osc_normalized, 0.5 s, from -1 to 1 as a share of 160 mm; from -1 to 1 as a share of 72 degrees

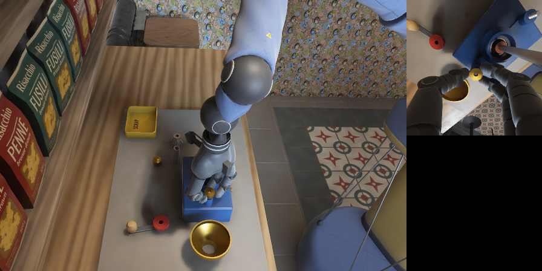R 817 -88 134, 0 0 -100, -93 -36 0, 19, tips 0 -21 176, 15 21 178, -15 20 178. Camera 1049 344 843, -29 -63 -72, -93 36 7

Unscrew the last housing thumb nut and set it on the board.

[0.001, -0.012, 0.000, 0.003, 0.002, -0.728, 0.67, 0.000, -0.024, 0.002, 0.000, 0.018, 0.002, 0.000, 0.022, 0.002]
